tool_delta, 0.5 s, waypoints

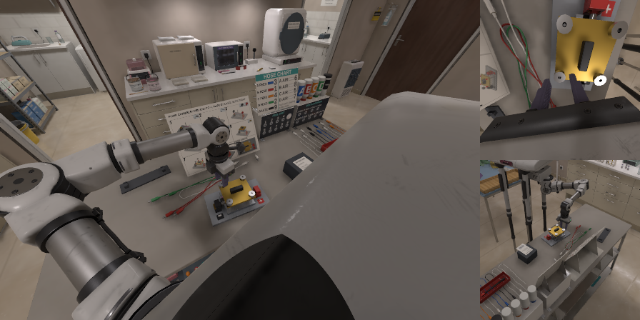R -71 485 392, 0 100 0, 66 0 -75, 36. Base. Camera 602, 0 69 72, 100 0 0

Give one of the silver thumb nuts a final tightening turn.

R500500526500500501500 B500500500
